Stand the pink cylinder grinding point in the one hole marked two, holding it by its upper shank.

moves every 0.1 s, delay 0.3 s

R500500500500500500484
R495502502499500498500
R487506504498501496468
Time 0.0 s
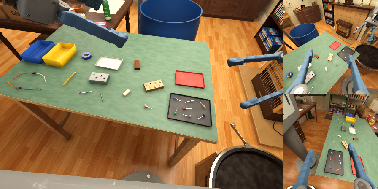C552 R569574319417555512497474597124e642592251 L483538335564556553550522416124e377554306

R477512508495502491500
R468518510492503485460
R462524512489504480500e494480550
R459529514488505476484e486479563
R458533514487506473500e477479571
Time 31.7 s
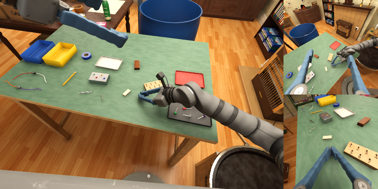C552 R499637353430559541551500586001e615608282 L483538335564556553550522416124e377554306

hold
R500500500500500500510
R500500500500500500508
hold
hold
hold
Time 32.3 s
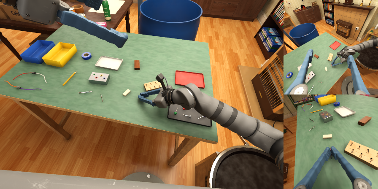C552 R499639353430559541550500586002e615608281 L483538335564556553550522416124e377554306

hold
hold
hold
R500497500
R501494500499500499500
R502490499496500493500
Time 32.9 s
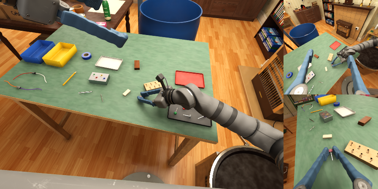C552 R499639353430559541550500586014e615608281 L483538335564556553550522416124e377554306

R503489498492500485500
R503490498487499475500
R505493498482499467500
R506494498479499462500
R507495497478499460500
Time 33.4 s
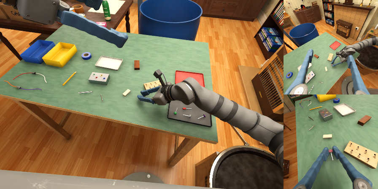C552 R500636353436567538550499586014e614605286 L483538335564556553550522416124e377554306

R507495496478499460500
R507495496477499459500
R506495496477499459500
R505494497477499460500
R504494498479499464500
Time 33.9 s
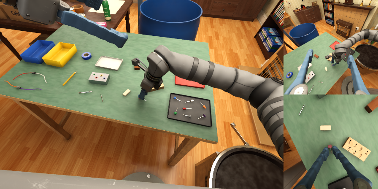C552 R502634352482598512548498588014e596580314 L483538335564556553550522416124e377554306

R503494499482499469500
R501495499487499477500
R500496500491500484500
R500498500495500491500
hold
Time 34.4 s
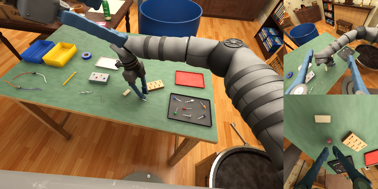C552 R504632351534592482546500589014e558557326 L483538335564556553550522416124e377553306

hold
hold
hold
R500507500500498500500
R500513499500496499500
R500519499500496499500
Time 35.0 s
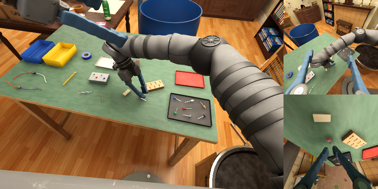C552 R504632351544587477546501589014e545554324 L483538335564556553550522416124e377554306

R500520499501497500500
R500518500501498500500
R500514500
R500509500
R500506500
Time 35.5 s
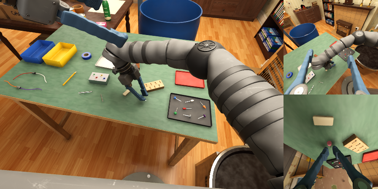C552 R504638350546587479542500591014e543557324 L483538335564556553550522416124e377554306

hold
R500502500
hold
hold
R500502500500500500493
R500503500500500500493
R500503500500500500493
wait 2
R500502500500500500495
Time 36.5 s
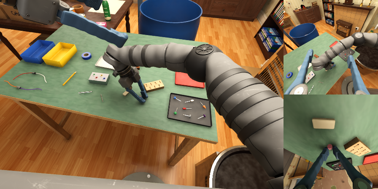C552 R504641350546587480541500591014e543559323 L483538335564556553550522416124e377554306

hold
hold
hold
hold
R501497501e502502500
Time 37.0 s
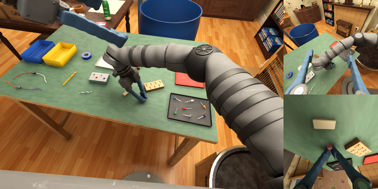C552 R504641350546587480541500591002e543559323 L483538335564556553550522416124e377554306

R501492502
R502483504503501503500
R503475507508502508500
R505473513514504515500
R507474518519505520500
R507478521522507524500
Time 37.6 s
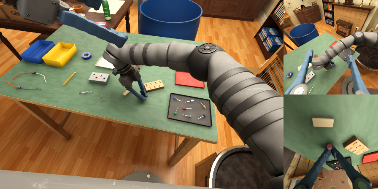C552 R504638351544588481541498591002e545559324 L483538335564556553550522416124e377554306

R507483522523507527500
R507488523522508528500
R507492524521508529500e572540477
R507495524520507530500
R508498524520507531500
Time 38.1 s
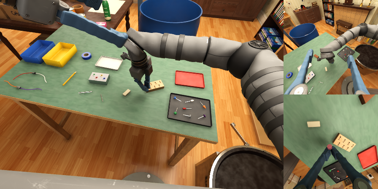C552 R507628359513599506551488585002e573558325 L483537335564556553549522416124e377554306

R509501524520507531500
R508504523519507531500
R508508520516505529500
R507512517514504525500
R505515512510503518500
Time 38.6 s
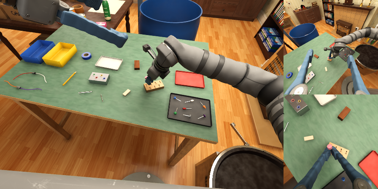C552 R510627369473590535565491575002e600577313 L483538335564556553549522416124e377554306

R503517507506502511500
R502514504
R500510501501500502500
hold
hold
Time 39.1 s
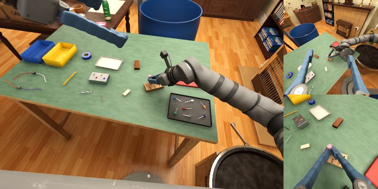C552 R512632375451572549571499571002e612595296 L483538335564556553550522416124e377554306

R500501500
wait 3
R500501500
R501503500
R501504500
hold
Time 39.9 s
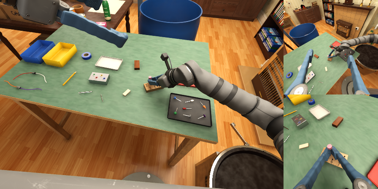C552 R512634375450571550570500571002e612597295 L483538335564556553550522416124e377554306

R500502500
hold
hold
hold
R500501499
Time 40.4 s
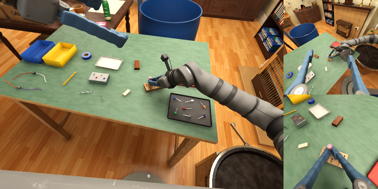C552 R512635375450571550570500571002e612597294 L483538335564556553550522416124e377554306

R500502499
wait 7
R500501500500500500510
R500501500500500500506
hold
hold
hold
hold
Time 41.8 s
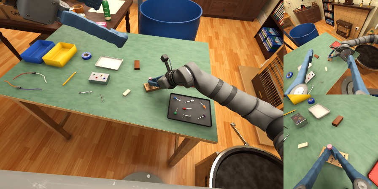C552 R512635375450571550570500571002e612598294 L483538335564556553550522416124e377554306

hold
hold
hold
hold
hold
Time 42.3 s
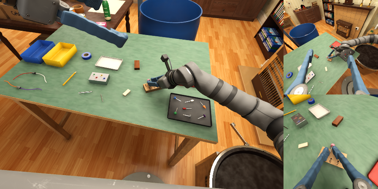C552 R512635375450571550570500571012e612598294 L483538335564556553550522416124e377554306

hold
R500497500499500499500
R499493500498500498500
R498488502494499492500
R497486504489498486500
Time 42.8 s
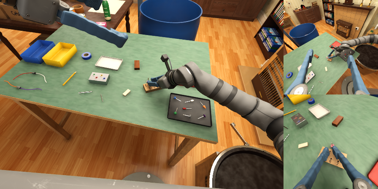C552 R512635375450571550570500571012e612598294 L483538335564556553550522416124e377554306

R496487507482498479500
R496490508477497474500
R495493508474497471500
R495496508473496470500
R495498508474497472500
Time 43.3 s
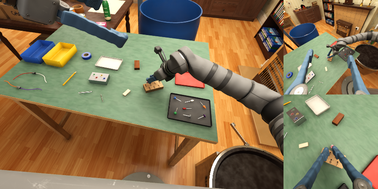C552 R511631376463585538569498572012e607588304 L483538335564556553550522416124e377554306

R495500508476497474500
R495503507479497477500
R496505507482498480500
R497506506487499485500
R498507505493499491500
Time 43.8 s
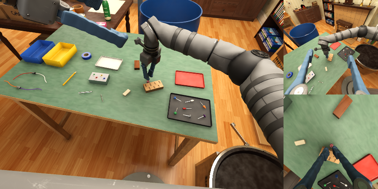C552 R509631380501600501564499577012e576564324 L483538335564556553550522416124e377553306

R499507503
hold
R500503501500500499500
hold
hold
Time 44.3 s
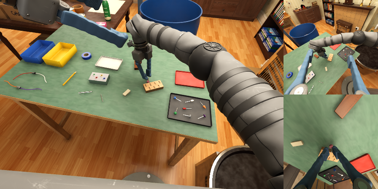C552 R508633382517597486562500579012e545558324 L483538335564556553550522416124e377554306

hold
R501504501
R501507501501501501500
R501512500
R501513500
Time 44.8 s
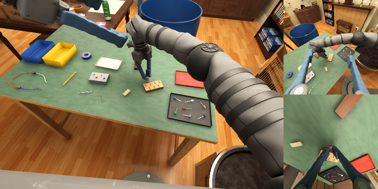C552 R508634382518597486562500578012e544559324 L483538335564556553550522416124e377554306

R500513500500500500500
R500510500
R500506500
R500503500
hold
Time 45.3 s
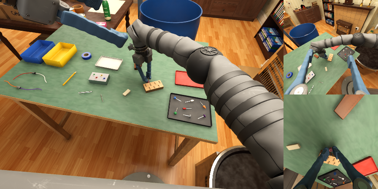C552 R508638382517598486563500578012e544561323 L483538335564556553550522416124e377554306

R500501500500500500488
hold
hold
hold
hold
hold
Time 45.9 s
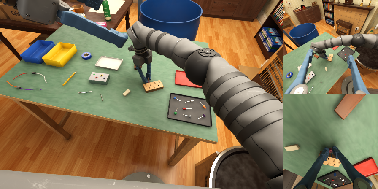C552 R508640382517598486563500578012e543562323 L483538335564556553550522416124e377554306

hold
hold
R499495500
R498490498
R496483495502499504500
R494479490505499509500
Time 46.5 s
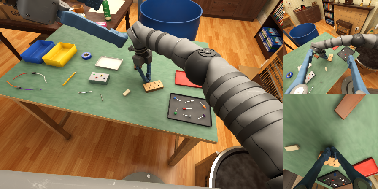C552 R508640382517598486563500578001e543562323 L483538335564556553550522416124e377554306

R494479485509498515500e577503505
R493482481511498520500
R492486478514497524500
R492488476516497528500
R491492473518497531500
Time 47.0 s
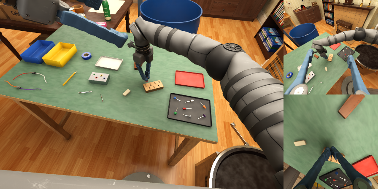C552 R506633378507600494561501579001e558560325 L483538335564556553550522416124e377554306

R492495472519497532500
R492498472520497532500
R492501472521497532500e557567439
R492505472522497531500
R493510473523497531500
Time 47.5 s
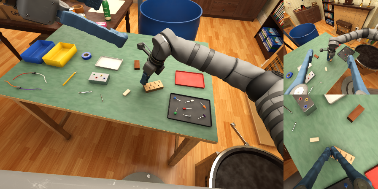C552 R502629368467593518556504583001e593575317 L483538335564556552549522416124e377554306

R494514475521498529500
R496518479518499524500
R498519485513499518500
R499518491508500510500
R500514496
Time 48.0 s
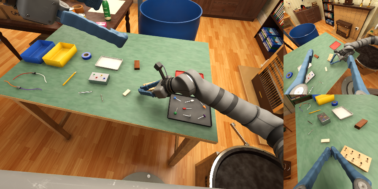C552 R499632357431561539551502586002e613602290 L483538335564556552549522416124e377554306

hold
hold
hold
hold
R500501500500500500510
